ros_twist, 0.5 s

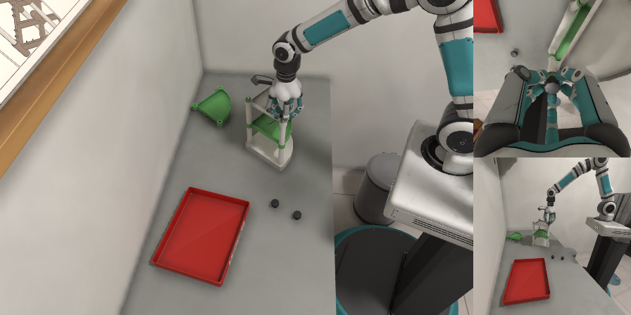R 550 -29 294, 0 0 -100, -67 -74 0, 31, tips 0 -24 147, 22 -7 147, 14 19 147, -13 19 147, -22 -7 147. Base. Camera 233 787 1110, 34 -54 -77, -88 -48 -5

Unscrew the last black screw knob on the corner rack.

twist: {linear: {x: 0.000, y: -0.001, z: 0.001}, angular: {x: 0.01, y: 0.00, z: 1.35}}
gripper: {position: 0.010}
thumb: {thumb_x: 0.000, thumb_y: 0.019, thumb_z: -0.010}
index: {index_x: -0.025, index_y: 0.007, index_z: -0.014}
middle: {middle_x: -0.015, middle_y: -0.023, middle_z: -0.014}
ring: {ring_x: 0.015, ring_y: -0.021, ring_z: -0.014}
little: {little_x: 0.024, little_y: 0.009, little_z: -0.014}
cmd_vel: {linear: {x: 0.000, y: 0.000}, angular: {z: 0.000}}
